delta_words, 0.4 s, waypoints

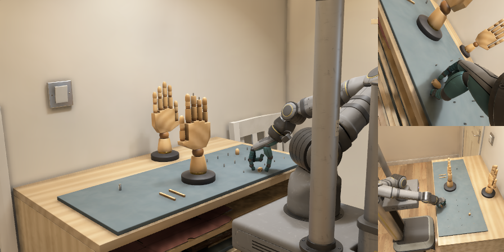R 225 450 1386, 1 100 1, -92 0 39, 18, tips 13 19 104, 13 63 105, 5 36 59. Base. Camera 474, -1 21 98, 100 3 0

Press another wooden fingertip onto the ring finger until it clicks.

R right 0 close 13t501509498i501491499m500500500 B500500500
